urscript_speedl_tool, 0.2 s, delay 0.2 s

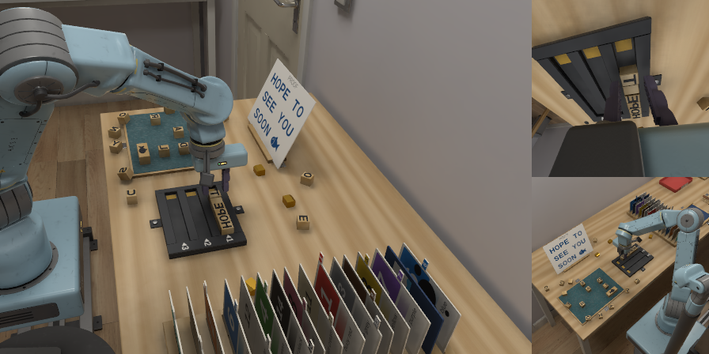R -90 595 794, 0 100 -1, 95 0 31, 30. Camera 632, 3 58 82, 100 -5 0

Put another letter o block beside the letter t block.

speedl(in_tool([0.033, 0.194, -0.090, -0.01, 0.03, 0.71]), a=5)
rq_move(148)
